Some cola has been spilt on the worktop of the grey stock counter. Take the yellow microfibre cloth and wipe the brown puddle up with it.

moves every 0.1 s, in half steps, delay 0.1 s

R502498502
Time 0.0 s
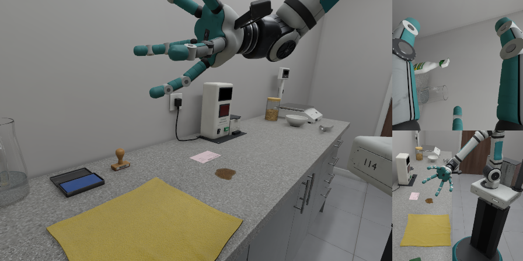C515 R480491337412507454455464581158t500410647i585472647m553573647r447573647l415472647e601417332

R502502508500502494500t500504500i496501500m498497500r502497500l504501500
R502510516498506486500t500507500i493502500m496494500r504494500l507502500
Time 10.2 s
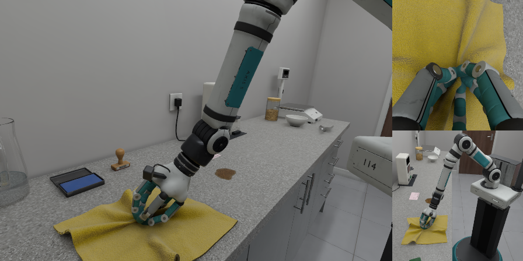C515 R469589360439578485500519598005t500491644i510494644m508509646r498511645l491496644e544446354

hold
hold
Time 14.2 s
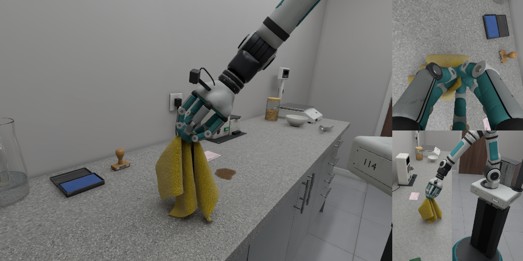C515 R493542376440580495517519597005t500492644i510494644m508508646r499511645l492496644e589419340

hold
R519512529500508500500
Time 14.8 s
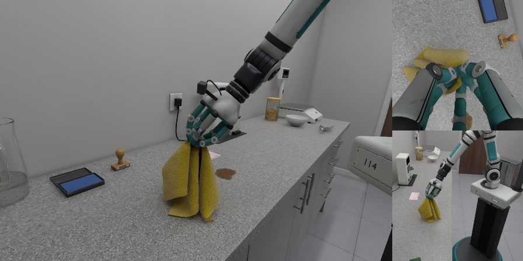C515 R499550388439580501527519594005t500492644i510494644m509508646r499511645l492497644e586420345

R536588557500518500500
R534588555502516500500
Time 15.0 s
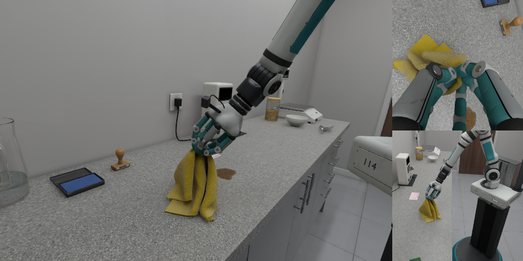C515 R503559394440580505533519592005t500492644i510494644m509508646r499511645l492497644e582423351

R534588553502516500500l537513462
R538586555502516500500
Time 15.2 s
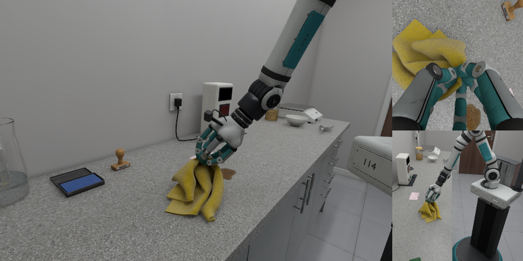C515 R507569400440580509538519590005t500492644i510494644m509508646r500512645l492497644e577427360

R542580561502518500500
R548564569502520500500
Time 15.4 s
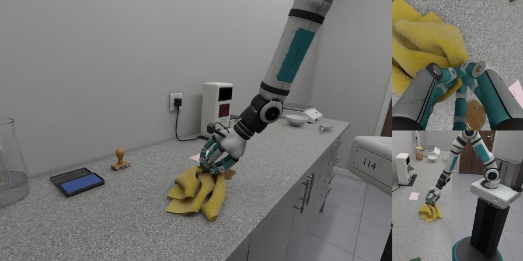C515 R511579406441580512544519588005t500492644i510494644m509508646r500512645l492497644e573433368

R556546574500522502500m473468460
R558524574500522502500
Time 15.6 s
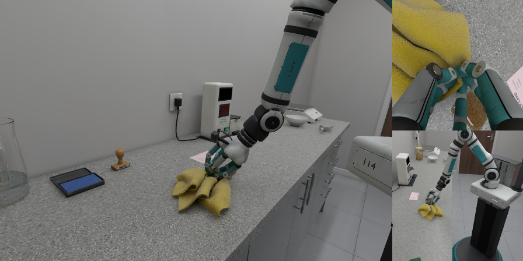C515 R516585414442579517550519584006t500492644i510494644m510508646r500512644l492497644e571438376

R558508570502522500500
R554500566502520500500l536511463
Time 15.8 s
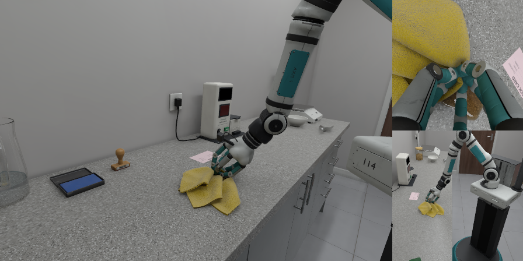C515 R522587423442579521557520580006t500492644i510494644m510508646r501512644l492498644e574441381

R552498564502520500500r517463462
R554498564500520500500
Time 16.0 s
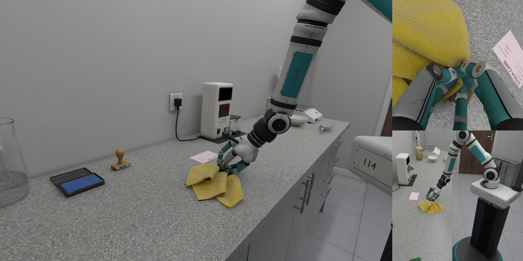C515 R528587430444579526562520576006t500492644i510494644m510508646r501512644l492498644e577442384

R558498562500520500500
R564498556502520500500i466514465
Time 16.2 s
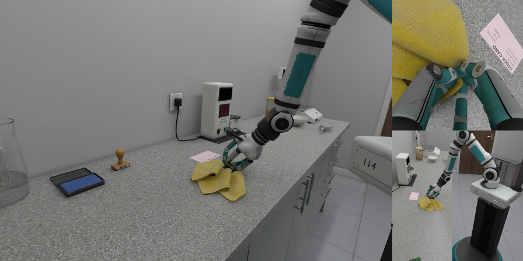C515 R534587437446579529567520571006t500492644i510494644m510508646r501512644l492498644e581442386

R563498544502518500500
R548498515500512498500
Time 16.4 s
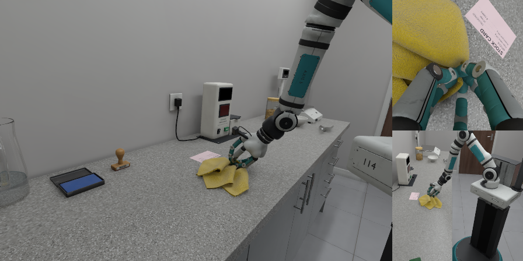C515 R541587443448578534572520566006t500493644i510494644m511508646r502512644l492498644e584443388

R528498483500504498500
R499498452500494498500
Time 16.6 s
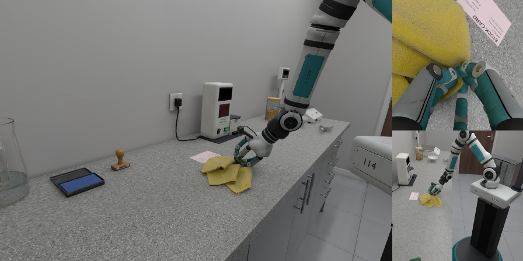C515 R545587444449579535575520564006t500493644i510494644m511508646r502512644l492498644e587442389

R474498429500488498500
R456498421500482498500
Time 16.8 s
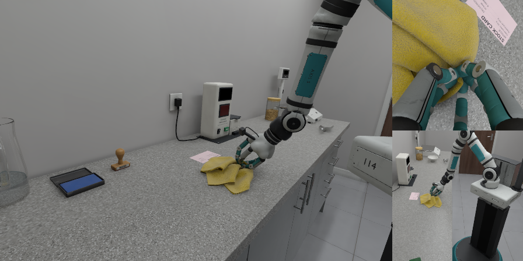C515 R544587438449579533573519566006t500493644i510494644m511508646r502512644l492498644e587441388

R448500424500480498500
R442500428500478498500
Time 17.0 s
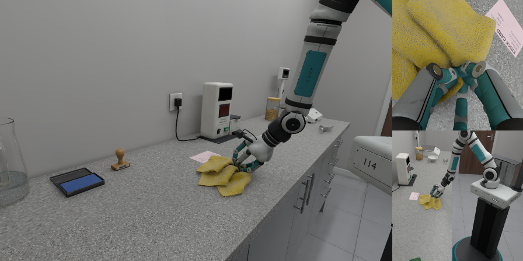C515 R539587429447580530568519571006t500493644i510494644m511508646r502512644l492498644e584440385

R438498436500478500500
R441498454500482502500
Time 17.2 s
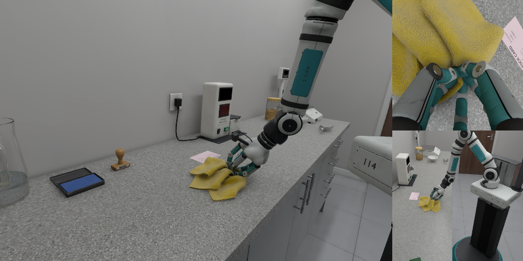C515 R533587422446580526562518576006t500492644i510494644m510508646r501512644l492498644e580439383

R447500476500486502500
R470500513500496502500
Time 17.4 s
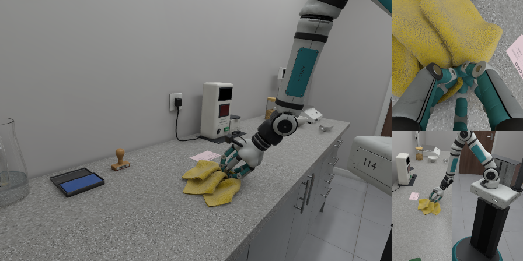C515 R527587418444580522558518580006t500492644i510494644m510508646r501512644l492498644e576439381

R497498544500506502500
R524498565500514502500
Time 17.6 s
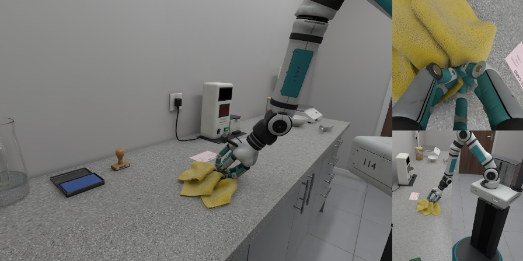C515 R524587420443579522557519580006t500492644i510494644m510508646r501512644l492498644e575440381

R542500575500518500500
R554500574500520500500
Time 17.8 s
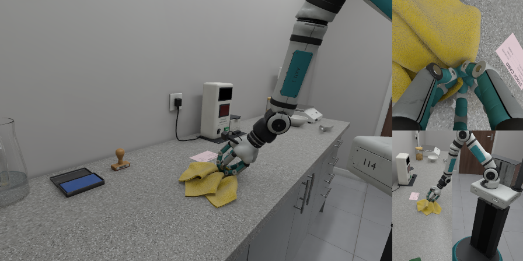C515 R527587428444579526562519576006t500492644i510494644m510508646r501512644l492498644e576441383

R560498570500520502500
R564498562500520500500
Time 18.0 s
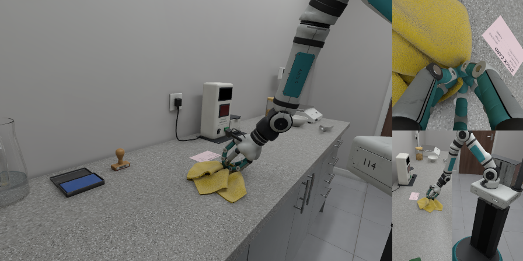C515 R533587436446579529567519571006t500493644i510494644m510508646r501512644l492498644e580442386

R566498550502518500500
R553498520502512500500
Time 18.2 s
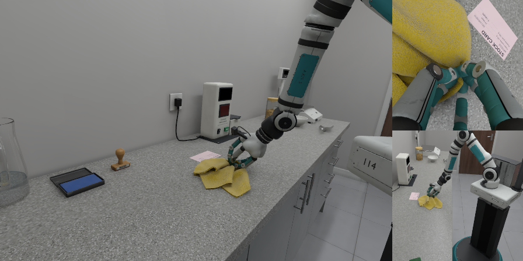C515 R540587443448579533572520567006t500493644i510494644m511508646r502512644l492498644e584443388

R536498497500508498500
R518498489
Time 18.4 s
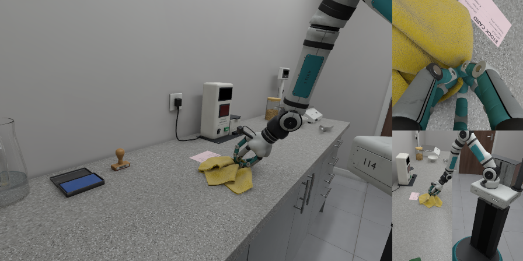C515 R545587444449579535574520564006t500493644i510494644m511508646r502512644l492498644e587443389

hold
hold
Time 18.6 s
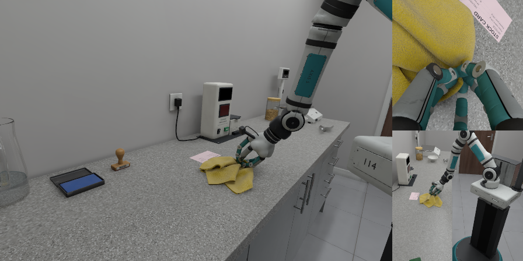C515 R547587443450579535575519563006t500493644i510494644m511508646r502512644l492498644e588442389

hold
hold
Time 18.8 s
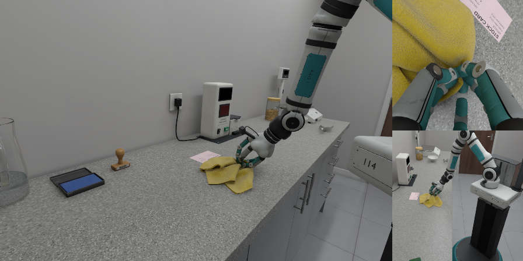C515 R547587443450579535575519563006t500493644i510494644m511508646r502512644l492498644e588442389

hold
hold
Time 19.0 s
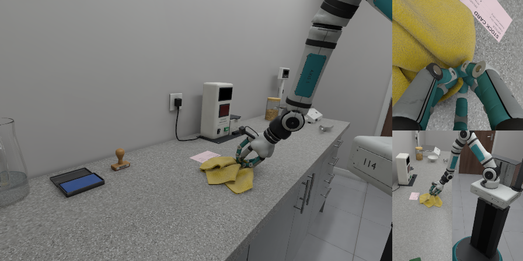C515 R547587443450579535575519563006t500493644i510494644m511508646r502512644l492498644e588442389

hold
R487498464500494500500
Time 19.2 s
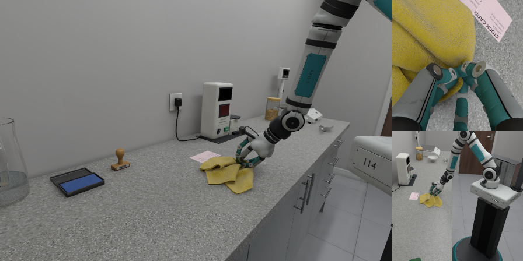C515 R547587443450579535575519563006t500493644i510494644m511508646r502512644l492498644e588442389

R472498433500488500500
R460498419500482498500
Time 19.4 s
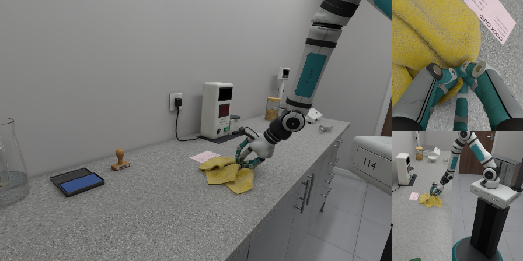C515 R545587438449579534573519565006t500493644i510494644m511508646r502512644l492498644e587441388

R452498421500480498500
R444494422500478498500
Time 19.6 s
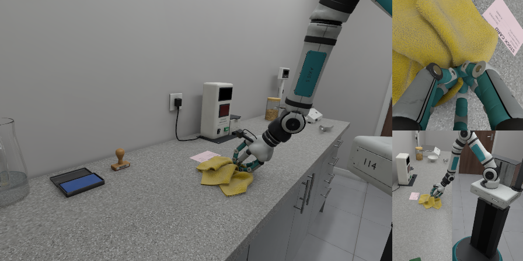C515 R540587430448580530569518570006t500493644i510494644m511508646r502512644l492498644e584440385

R440484422498476500500
R438464426498476500500
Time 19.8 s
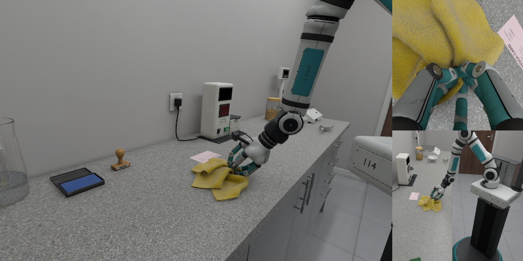C515 R534586422446580526563518576006t500493644i510494644m510508646r501512644l492498644e581439382

R442446432500478500500
R446428440500480500500
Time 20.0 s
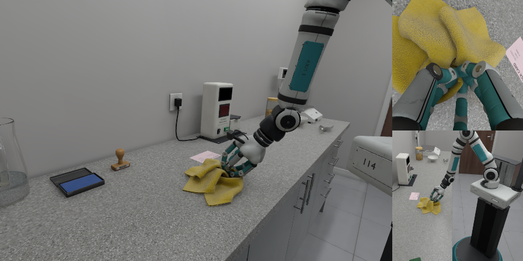C515 R527582414444580521556518581006t500492644i510494644m510508646r501512644l492498644e578436377

R448418446498480502500
R451412451498480502500
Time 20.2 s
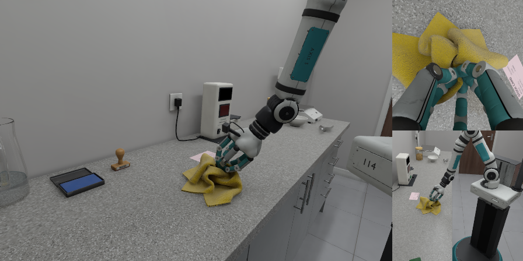C515 R521574408443580517551518584006t500492644i510494644m510508646r501512644l492498644e578431369

R451412455500482500500
R447416454500482500500
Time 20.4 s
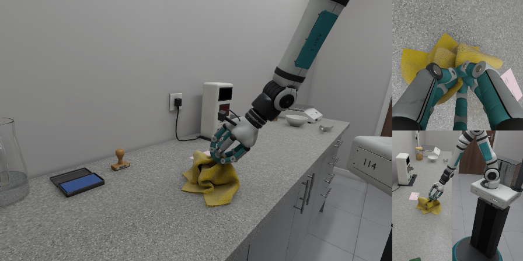C515 R516565402441580513545518588006t500492644i510494644m510508646r501512644l492498644e581426360

R442422450500480502500
R438432444498480502500
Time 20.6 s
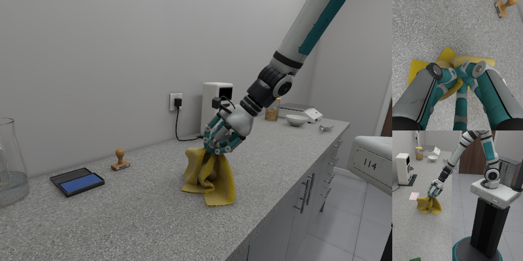C515 R509556397441580509539518590006t500492644i510494644m510508646r501512644l492498644e585422352

R432444438498478502500
R426466432500476502500
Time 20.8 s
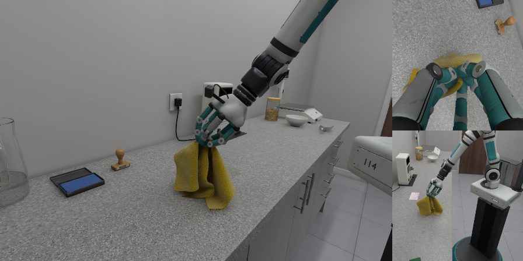C515 R502549391440580505532518593006t500492644i510494644m510508646r501512644l492498644e587420346

R424484428500476502500
R422500426498476502500
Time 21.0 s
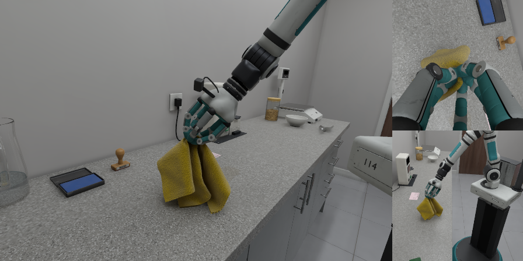C515 R494546383439579500524518595005t500492644i510494644m510508646r501512644l492498644e587420344

R424512426498476502500
R428530428498478502500
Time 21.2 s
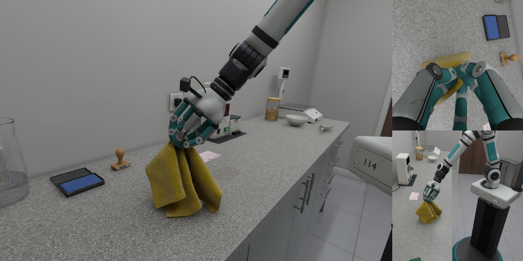C515 R486547375439579494515519597005t500492644i510494644m510508646r501512644l492498644e583421343

R432544432498480504500l536512463
R440562440498482504500
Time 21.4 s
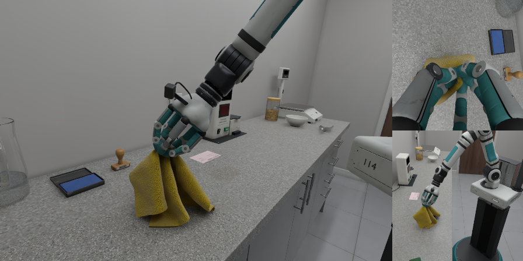C515 R478551367440579489508519598005t500492644i510494644m510508646r501512644l492497644e577423344

R451578451500486504500
R465592463500490502500
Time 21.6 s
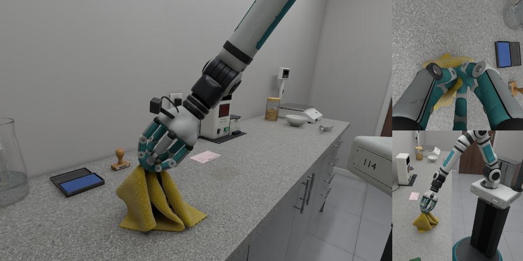C515 R471558360440578485501519598005t500492644i510494644m509508646r501512644l492497644e568426345

R475598475500492502500
R486588486
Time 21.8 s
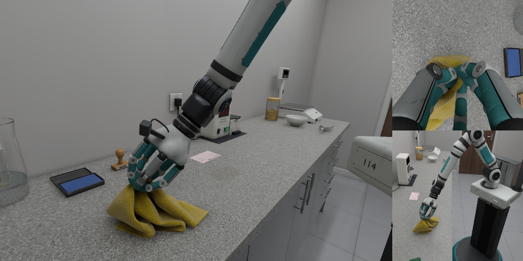C515 R467568357440578483498519598005t500492644i510494644m509508646r500512644l492497644e559432347

R494568492500498502500
R500536498
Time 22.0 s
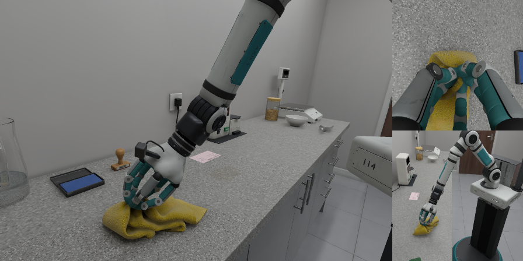C515 R466577355440578483497519598005t500492644i510494644m509508646r500512644l492497644e551438349

hold
R504500502
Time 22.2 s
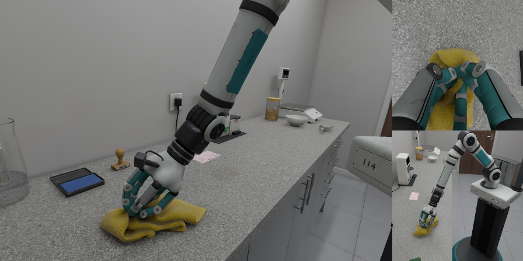C515 R465580355440578483496519598005t500492644i510494644m509508646r500512644l492497644e548441350

hold
hold
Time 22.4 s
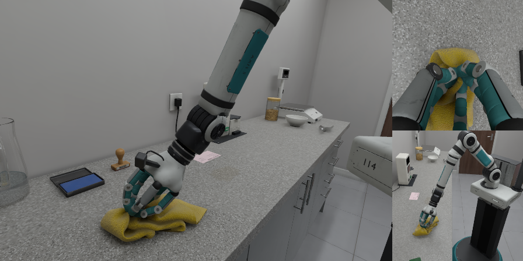C515 R466580355440578483497519598005t500492644i510494644m509508646r500512644l492497644e548441350

Rt500527478i466513466m474469461r518465463l536512464
R502496502t500512489i480509481m483481478r509476479l521507480
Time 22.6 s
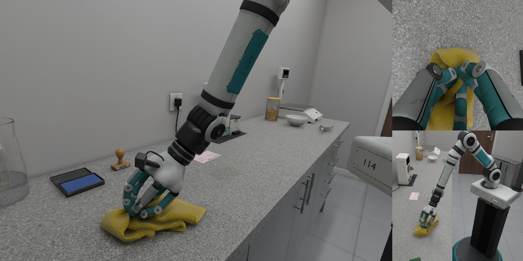C515 R466580355440578483497519598005t500492644i510494644m509508646r500512644l492497644e548441350

R502494502t500482501i512498499m503510497r489504498l488496499
R502494500t500463503i537491503m518531501r474525503l463488503
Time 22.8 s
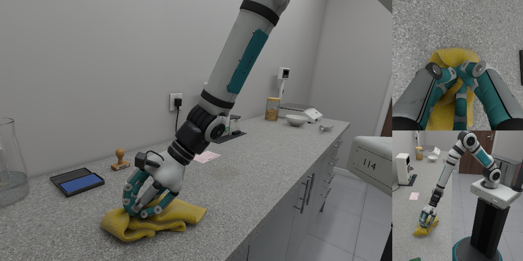C515 R466580355440578483497519598006t500491644i510493643m510508645r500512644l491497644e548441350

R502492500t500457503i543490503m522536502r470535503l459488503
R502486500t500470501i532491502m520529502r470534501l465489501
